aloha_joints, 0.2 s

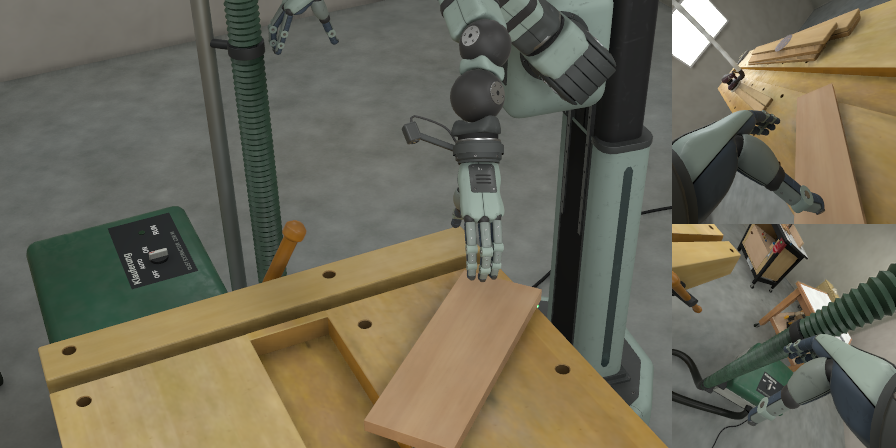R joints 149 7 70 98 70 -19 1, 469 1 223, 0 0 -100, 100 0 0, 81, tips 13 -10 103, 18 89 104, 3 90 105, -11 90 102. L joints 137 -9 -76 112 -33 -15 53, 379 550 147, 12 -2 -99, -13 -99 0, 81, tips 13 20 98, 18 -98 99, 3 -99 100, -11 -99 97. Torso joints 659. Camera 762 1574 937, -17 -81 -56, -97 24 -6
[2.388, -0.156, -1.320, 1.951, -0.579, -0.262, 0.933, 1.00, 0.013, 0.020, 0.098, 0.018, -0.098, 0.099, 0.003, -0.099, 0.100, -0.011, -0.099, 0.097, 2.599, 0.121, 1.222, 1.709, 1.223, -0.335, 0.010, 1.00, 0.013, -0.010, 0.103, 0.018, 0.089, 0.104, 0.003, 0.090, 0.105, -0.011, 0.090, 0.102, 0.659]

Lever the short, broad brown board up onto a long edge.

[2.333, -0.135, -1.281, 1.900, -0.504, -0.316, 1.113, 1.00, 0.013, 0.020, 0.099, 0.018, -0.098, 0.099, 0.003, -0.099, 0.100, -0.011, -0.100, 0.097, 2.599, 0.121, 1.222, 1.709, 1.223, -0.335, 0.010, 1.00, 0.013, -0.010, 0.103, 0.018, 0.089, 0.104, 0.003, 0.090, 0.105, -0.011, 0.090, 0.102, 0.659]
